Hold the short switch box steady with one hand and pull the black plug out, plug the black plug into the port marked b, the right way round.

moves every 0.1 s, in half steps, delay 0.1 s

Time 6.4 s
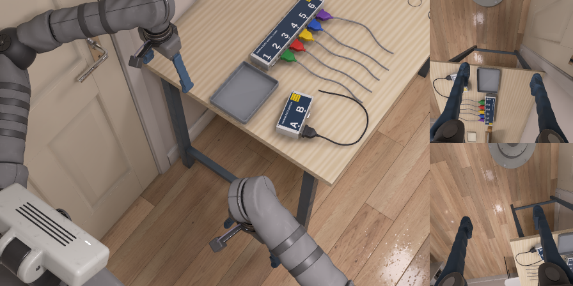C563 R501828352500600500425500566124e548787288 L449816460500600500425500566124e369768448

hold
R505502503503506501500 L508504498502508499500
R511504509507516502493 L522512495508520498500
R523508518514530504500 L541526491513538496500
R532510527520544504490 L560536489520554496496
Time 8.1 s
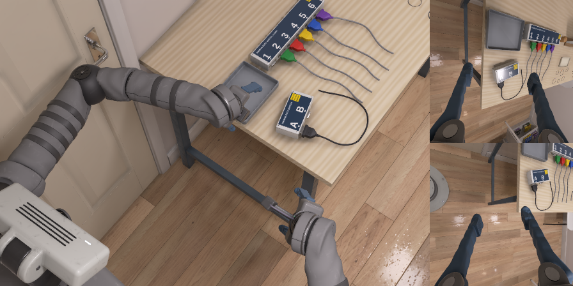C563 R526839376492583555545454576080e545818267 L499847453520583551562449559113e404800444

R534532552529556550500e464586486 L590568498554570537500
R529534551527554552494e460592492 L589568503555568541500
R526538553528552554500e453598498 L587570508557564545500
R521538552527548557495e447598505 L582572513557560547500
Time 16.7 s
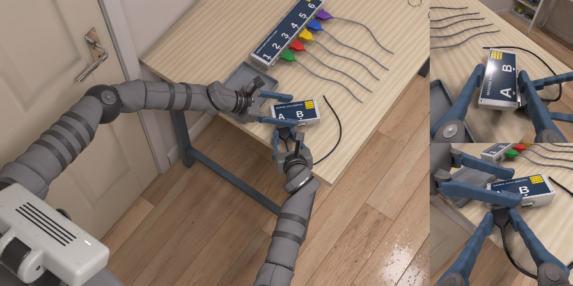C563 R525895458488550586599501514029e505860323 L533889473586550511513500401069e409815439

R500502481 L499500517503500501500
R501504477
R500504473 L499500521506502500500
R501504472 L498500520506500500500
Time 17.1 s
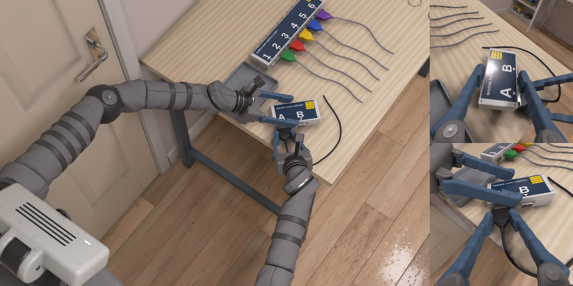C563 R526894457489550586599500513029e505861322 L533889473586551510512498401069e410815439

R502502480 L499500511
R502498493 L501500491500498500500
L501500485
L499500485
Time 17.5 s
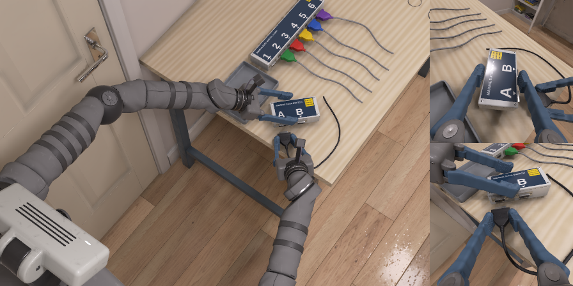C563 R526895453488550586599500513029e506863318 L532889475586550512513501401069e410815438

hold
hold
hold
R511500503
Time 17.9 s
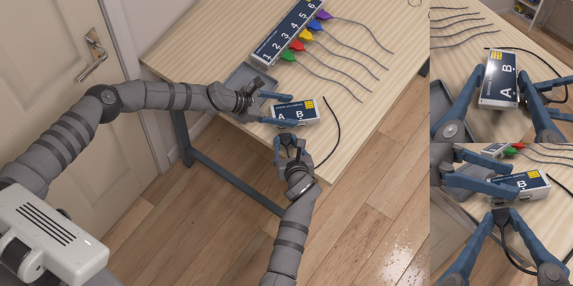C563 R526895453488550586599500514029e506863318 L532889473586550511513500401069e409815439

R522498503
R540498506500498500500
R549498507
R554498512500498500500
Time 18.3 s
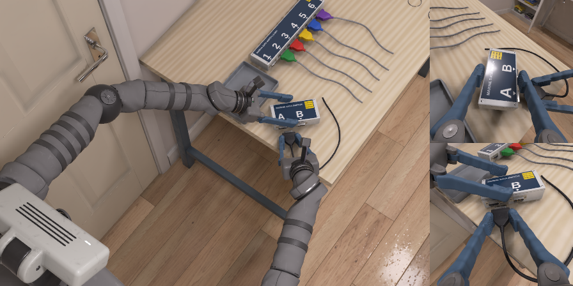C563 R531895454488550586599500514029e508861320 L532889473586550511513500401069e409815439

R550500513
R539500517
R524500515500500500500
R510500511
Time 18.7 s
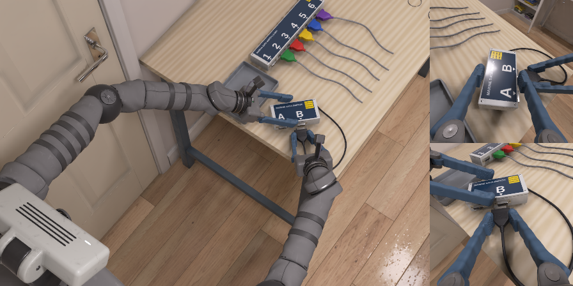C563 R539895456487550586599501515029e510855325 L532889473586550511513500401069e409815439

hold
R501500502
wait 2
R501498504
R500498506
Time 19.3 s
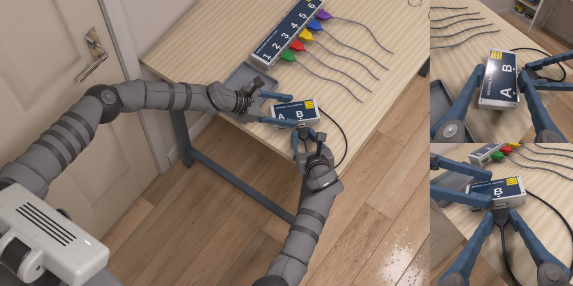C563 R540895457487550586599501515029e510853328 L532889473586550511513500401069e409815439

R499500509
R499502509 L501500497
R495502512 L503500491496504499500
R495500516 L505502482493508498500
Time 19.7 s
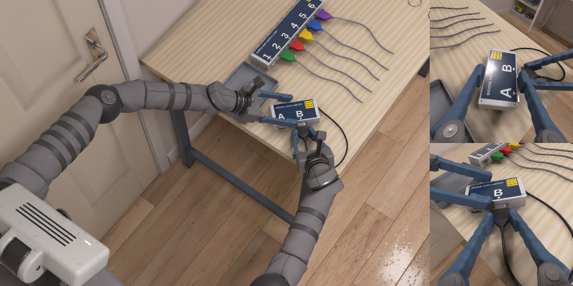C563 R540895458487550586599501515029e510852329 L532889474586550512513500401069e409815439

R492498520502500499500 L508502472491514499500
R490496522 L511502463487516498500
R489496525503498501500 L513504456485518499500
R489494525503496501500 L516504451484518497500
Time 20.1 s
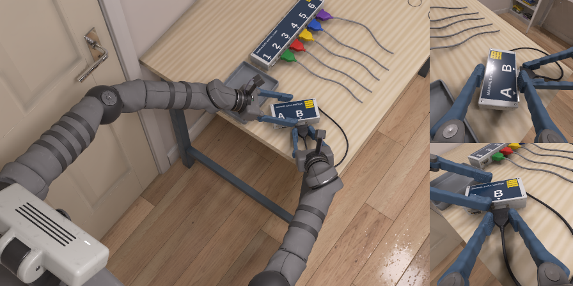C563 R539895459487550586599500515029e510851330 L532889474586550509511499401069e410815438

hold
R488494521504496499500 L515506455491512499500
R491496511502498499500 L509504470496504501500
R495498504500498500500 L506504485503496501500
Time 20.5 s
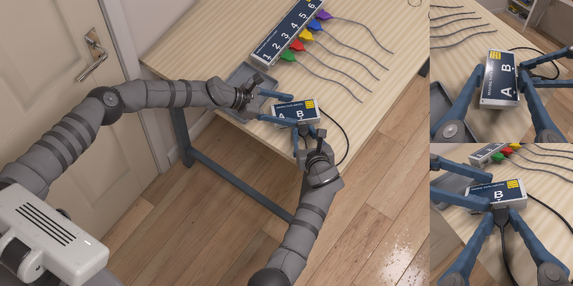C563 R540895460486550586599501516029e510850331 L532888474587550505508497400069e410816438

R496498499 L501504496503494501500
R496498499500500500500 L499504504503496501500
R496498499 L501504508502496499500
hold
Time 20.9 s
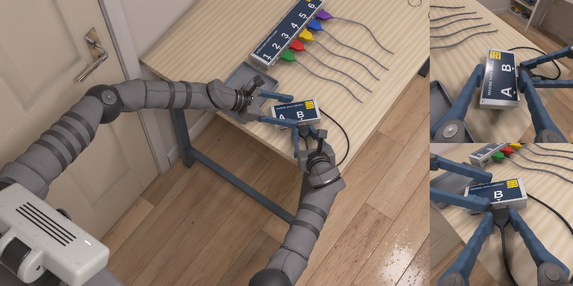C563 R540895459485550585599500517029e510850331 L533888473586550508510498401069e409815439

hold
hold
R496498499501500502514
Re493508498
hold
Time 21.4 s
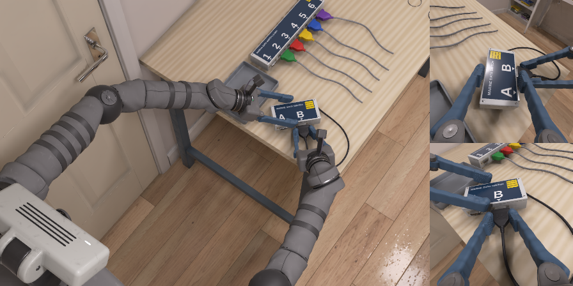C563 R540895459486550585599500516029e510851331 L533888473586550508510498401069e409815439

R499500498500500500500
R501498497500500500504
R504490486
R505478471500500500506
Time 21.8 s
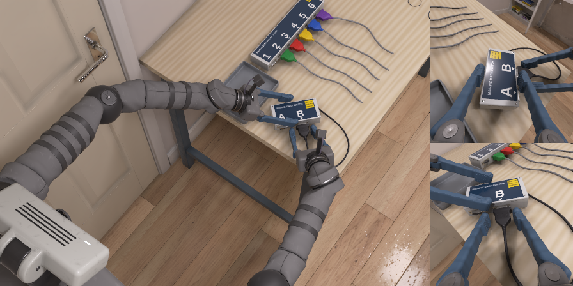C563 R539894459486550585599501516048e509851331 L533888473586550509511498401069e409815439

R511466448
R510458427500500500508 L499504503503498501500
R515450409 L499504503503494501500
R515448398500498500506 L499504503501488504500
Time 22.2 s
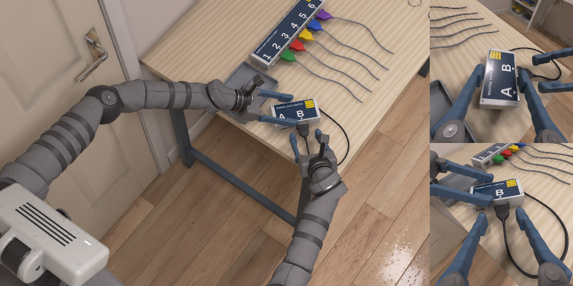C563 R541889451486550586599500515062e513855321 L533888473586550509511498401069e409815439

R514452401 L501504502499478504500
R513460412e523510417 L500504500500472506500
R509470432 L499504498500464506500
R508478453 L497504499500460506500
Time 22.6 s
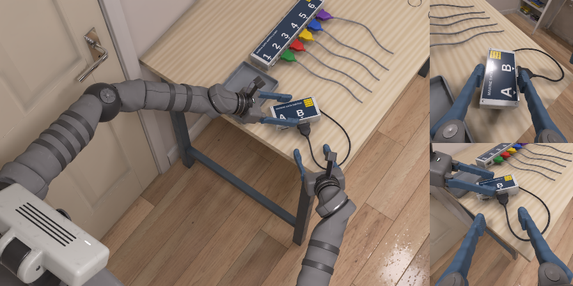C563 R543881434487550585599500516068e519859302 L532888474584552518522498402069e409813439

R507488475 L499504496499458504500e515498493
R503496489501500502503 L499504496499458504500
L501504496499458503500
R500500500500500500500 L501504496501458502500
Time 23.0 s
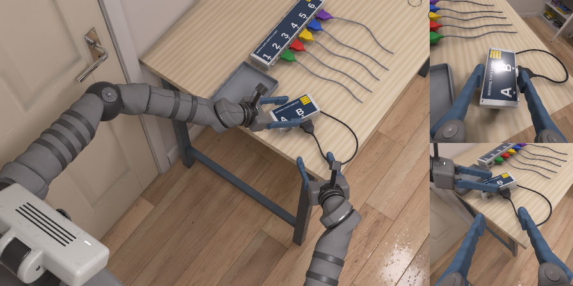C563 R544878428486550585599500516068e521859297 L532888473576554537545499411069e411812439

L501504497503458501500
L501504497502458499500
L502504499504458499500
L501504497503458497500
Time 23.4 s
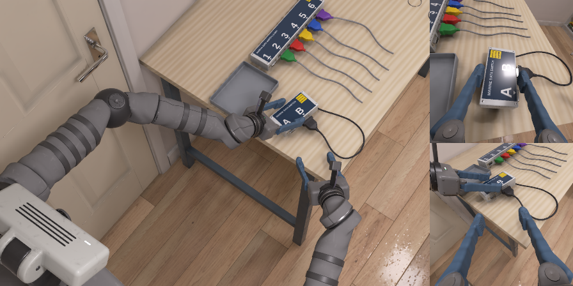C563 R544878428486550585599500516071e521859297 L532888473564554555565499424069e416815435

L501504497503462497500
L501504497503466497500
L500502500504474499500
L500502500504482499526
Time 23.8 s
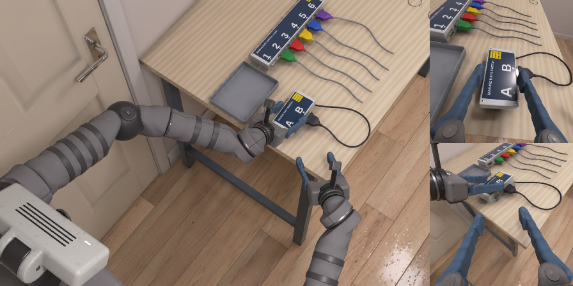C563 R544878428486550585599500516071e521859297 L532888472553552568579499439069e423819428

L500502500502490499500
hold
hold
hold
